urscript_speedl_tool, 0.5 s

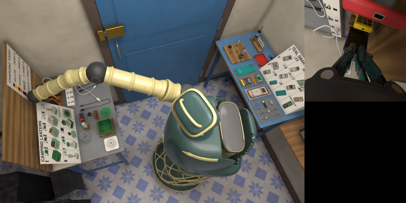R -779 1323 709, -20 74 65, -96 -1 -29, 11. Base. Camera 2322, -1 91 41, 100 1 0

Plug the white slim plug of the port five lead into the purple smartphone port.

speedl(in_tool([0.002, 0.000, 0.004, 0.00, 0.00, 0.00]), a=5)
rq_move(255)
set_base([0.000, 0.000, 0.000])
